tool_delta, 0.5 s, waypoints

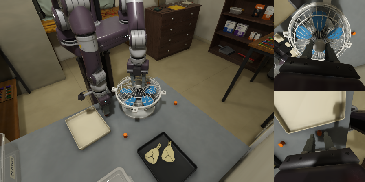R -180 586 496, -1 100 1, -56 -1 83, 32. L -1 456 557, 0 100 1, 99 0 -12, 41. Base. Camera 632, -1 68 74, 100 2 0

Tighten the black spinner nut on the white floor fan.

R500500500 L501500502501500500517
